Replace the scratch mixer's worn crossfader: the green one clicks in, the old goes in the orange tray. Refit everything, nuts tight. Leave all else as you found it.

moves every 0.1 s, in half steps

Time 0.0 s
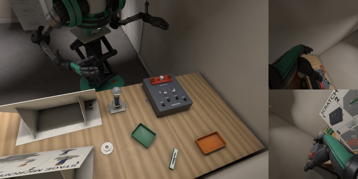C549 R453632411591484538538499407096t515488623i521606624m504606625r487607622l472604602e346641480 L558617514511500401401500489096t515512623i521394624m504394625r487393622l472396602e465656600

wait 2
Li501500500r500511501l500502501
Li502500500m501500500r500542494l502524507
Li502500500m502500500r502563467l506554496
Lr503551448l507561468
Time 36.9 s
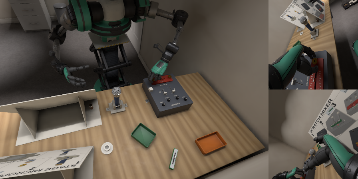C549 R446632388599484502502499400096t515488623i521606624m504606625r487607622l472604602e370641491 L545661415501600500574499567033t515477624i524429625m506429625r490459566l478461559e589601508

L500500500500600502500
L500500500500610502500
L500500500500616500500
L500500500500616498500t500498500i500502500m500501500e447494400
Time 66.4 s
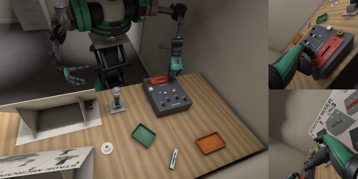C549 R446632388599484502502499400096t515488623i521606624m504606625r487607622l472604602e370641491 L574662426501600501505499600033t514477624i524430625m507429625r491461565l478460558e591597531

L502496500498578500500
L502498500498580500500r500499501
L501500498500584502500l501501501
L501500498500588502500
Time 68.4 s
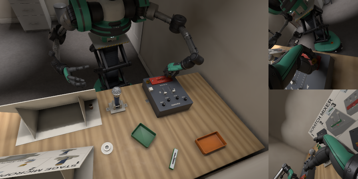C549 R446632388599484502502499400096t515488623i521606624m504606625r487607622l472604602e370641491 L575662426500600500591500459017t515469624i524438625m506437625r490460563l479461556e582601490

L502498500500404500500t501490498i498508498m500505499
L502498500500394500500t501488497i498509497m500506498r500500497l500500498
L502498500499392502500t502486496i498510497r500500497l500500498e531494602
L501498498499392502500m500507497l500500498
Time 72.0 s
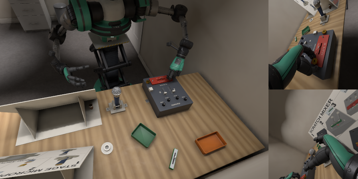C549 R446632388599484502502499400096t515488623i521606624m504606625r487607622l472604602e370641491 L575662426501600500554499584033t514477624i523429625m506429625r490460566l479461560e591598528

L500498500500594500500
L500500500500606500500
L500500500500614500500e485512397
L500500500502616500500
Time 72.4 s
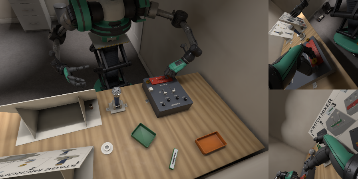C549 R446633388599484502502499400096t515488623i521606624m504606625r487607622l472604602e370641491 L575662426500600499598500521033t515477624i523429625m506429625r490460566l479461560e590601511

L500498498501610498500t500496500i500505500m500505500
L500500498501596498500e466496409
L500500500501576498500t500496500i500505500m500505500
L500500502501558498500t500496500i500505500m500505500
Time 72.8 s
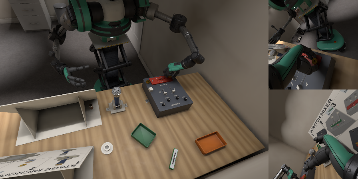C549 R446633388599484502502499400096t515488623i521606624m504606625r487607622l472604602e370641491 L575661426499600499591500458024t515473624i523435626m506434625r490460566l479461560e583601493

L500500502501536498500i500505500m500505500
L502500501501516498500t500497500i500501500m500505500
Li500502499m500501499
Lt501491498i500506498m500504498r500500498l500500498
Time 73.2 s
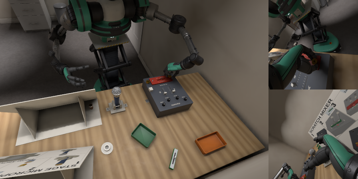C549 R446632388599484502502499400096t515488623i521606624m504606625r487607622l472604602e370641491 L575661426500600500585500448020t515471624i524436626m506436626r490460566l479461560e581601489

Lt502486495i499509497m500507496r500500497l501500497
L502500500500476500500t502484495i499510497m500508497r500500497
L502498500500434500500i498510497m499509496r500500497l501499497e524500550
L502498501500404500500m499509497r500500497
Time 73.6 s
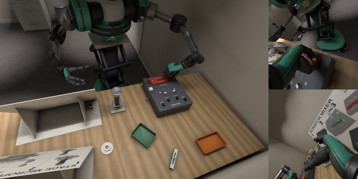C549 R446632388599484502502499400096t515488623i521606624m504606625r487607622l472604602e370641491 L575662426500600500597500476017t515469624i524437625m506437625r490460562l479460556e584601494

L502498501500394500500r500500497l500500498
L502498501499392502500r500500497l500500498e533494603
L502496500499392502500
L502496500499392502500r500499497l500499498
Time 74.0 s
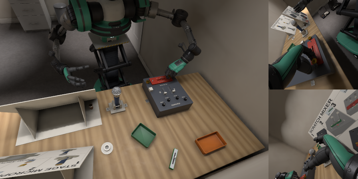C549 R446632388599484502502499400096t515488623i521606624m504606625r487607622l472604602e370641491 L575662426500600501586499551017t515469624i524437625m506438625r490460559l479460554e590601514

L502496500498394500500
L502496500498400500500
L502498500496410501500r499499499l500499498e501480553
L501498498498418500500
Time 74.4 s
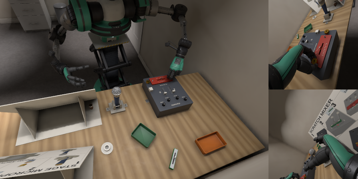C549 R446632388599484502502499400096t515488623i521606624m504606625r487607622l472604602e370641491 L575662426500600501532499595017t516469624i524437625m506438625r490459557l478459551e591597529

L500498498498422500500
L500498498498422500500t500485495i498510497m500507497r500498499
L500498498498420500500
L500498498500410500500
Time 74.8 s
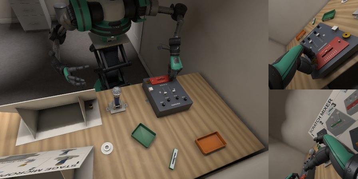C549 R446632388599484502502499400096t515488623i521606624m504606625r487607622l472604602e370641491 L574662426500600501475499597017t514470624i524438625m506439625r490457556l478458551e591597531

L500498498500402500500
L500498498498396500500
L500498498498396500500
L500498498500402502500t503483495e489512412
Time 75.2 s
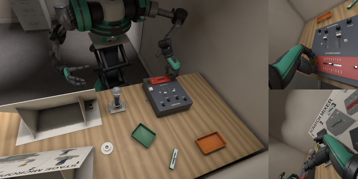C549 R446632388599484502502499400096t515488623i521606624m504606625r487607622l472604602e370641491 L574662426500600499416500554017t513470624i523439625m506438625r490457556l478458551e591601519

L498500499502414501500t503486496i499506498m500505498
L498500500502432500500t502495499i500502499m500502499
L498498500502450500500t501500500i500499500m500499500
L498500500502472501500t501501500i500499500
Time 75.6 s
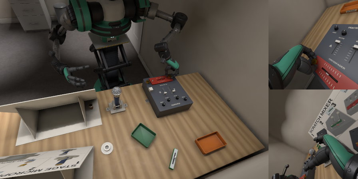C549 R446632388599484502502499400096t515488623i521606624m504606625r487607622l472604602e370641491 L574661426500600499401500511019t513471624i524438625m506437625r490457556l478458551e588603505

L498500500502492501500t501502500i500498500m500499500
L498500500502510500500t500503500i500498500m500499500
L500500500502528500500t500505500i500494500m500494500r500501501l500500501
L502500500500564500500t501504500i500493500m500493499r500502504l500501504e515484554
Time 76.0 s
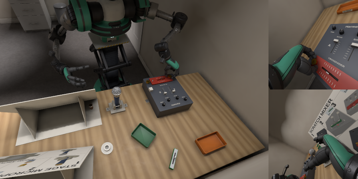C549 R446633388599484502502499400096t515488623i521606624m504606625r487607622l472604602e370641491 L574661425500600500403500524027t513475624i524433625m506433625r490458556l478458551e588603506

L502500501500596500500i500495500l501503504
L501498504500614498500t502501500m500498500r500501506l500501504
L500498502500616498500
L500498502498606500500r500500504l500500502e504476575
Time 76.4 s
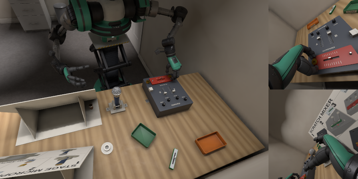C549 R446632388599484502502499400096t515488623i521606624m504606625r487607622l472604602e370641491 L574662426501600502451499587032t515477624i524430625m506429625r490459563l478460556e591599524

L502498500498596500500
L502496500498588500500r500500502l501500502
L502498500498582500500r500500502
L502498500498580500500l500500502
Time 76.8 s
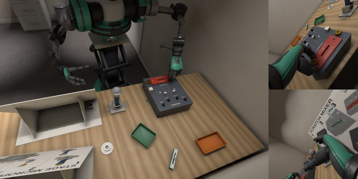C549 R446632388599484502502499400096t515488623i521606624m504606625r487607622l472604602e370641491 L575662426501600501512499599032t515477624i524430625m506429625r490459565l479460558e591597531

L502498500499580502500r500501501
L502498500499582502500e501502469
L502498500500584500500
L500498498500594500500l501501501
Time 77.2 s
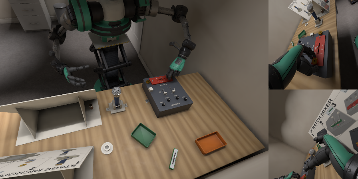C549 R446632388599484502502499400096t515488623i521606624m504606625r487607622l472604602e370641491 L575661426501600500567499574032t515477624i524430625m506429625r490460566l478461559e591597525

L498500500500606500500
L500500500500614500500
L500500500500616500500
L500500500502610500500t500496500i500504500m500504500
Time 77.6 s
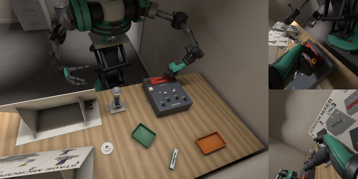C549 R446632388599484502502499400096t515488623i521606624m504606625r487607622l472604602e370641491 L575661426500600499600500501032t515477624i524430625m506429625r490460566l479461560e588602506

L500500500501596498500e467496407
L498500500501576498500i500504500m500504500
L500500500501556498500t500497500i500504500m500504500
L500500502501536498500i500504500m500504500
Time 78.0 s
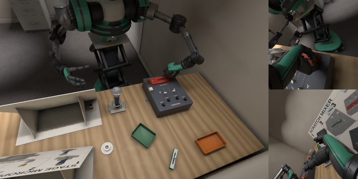C549 R446632388599484502502499400096t515488623i521606624m504606625r487607622l472604602e370641491 L575661426499600499587500451023t515472624i524435625m506435625r490460566l479461560e582601491

L502498501501516498500t500497500i500505500m500504500
Lt500497500i499500500m500499500
L502500500502500500500i500499500
Lt500499500i499503499m500502499
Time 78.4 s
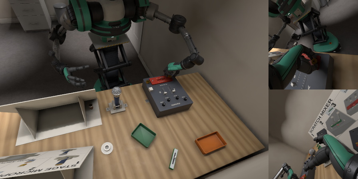C549 R446632388599484502502499400096t515488623i521606624m504606625r487607622l472604602e370641491 L575661426500600500585500448021t515470624i524435626m506434625r490460566l479461560e581601489

Lt501493498i499508498m500507498r500499498l500499498
L498500500500476500500t501487496i499511497m500510497r500500497l501500497
L500498500500434500500t501485495r500500497l501500497
L502498500500404500500m500508497r500500497l501500497e536498582
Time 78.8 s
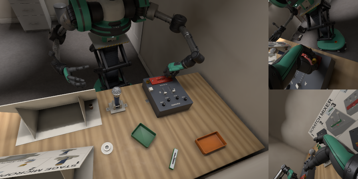C549 R446633388599484502502499400096t515488623i521606624m504606625r487607622l472604602e370641491 L575661426500600501597500476017t515469624i525438625m506436625r490460563l479461557e584602494

L502498500498394500500r500500497
L500496500498394500500m500509497r500500497l500500498
L500496500499394502500i498509497r500500497l500500498e523492604
L501496498499394502500
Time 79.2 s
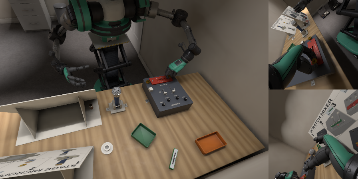C549 R446632388599484502502499400096t515488623i521606624m504606625r487607622l472604602e370641491 L575661426501600501586499551017t515469624i525438625m507437625r490460560l479461554e590601514

L501496498498394500500r500499497l500499498
L502496500498400500500
L502496500496410501500e501480555
L501496498498418500500r499499499l500499499
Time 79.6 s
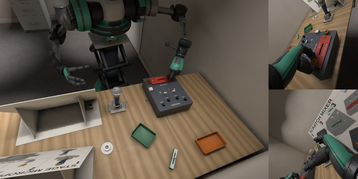C549 R446632388599484502502499400096t515488623i521606624m504606625r487607622l472604602e370641491 L575661426500600501532499595017t516470624i525438625m507437625r490459557l479460552e591597529

L500496498498422500500
L498498500499422502500
L500498500500420502500i498508498m499507497r500499499l500499499e499520496
L500500498500410500500
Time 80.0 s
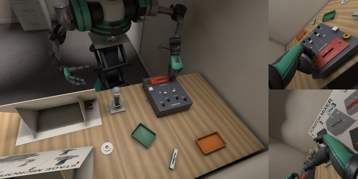C549 R446633388599484502502499400096t515488623i521606624m504606625r487607622l472604602e370641491 L575661426499600501474499597017t516470624i524438625m506438625r490458556l478458551e591598531

L500502498500398500500
L500498498500392500500
L500498498500394500500
L498500500502402500500e487518411
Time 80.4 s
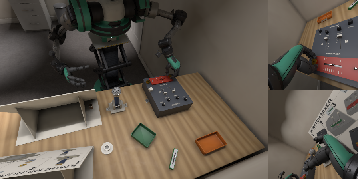C549 R446632388599484502502499400096t515488623i521606624m504606625r487607622l472604602e370641491 L574661426499600499415500552017t515470624i524439625m506438625r490458556l478458551e590603519

L498502500502414500500e484508417
L498502500502434500500
L498500500502454501500
L498494500504474501500
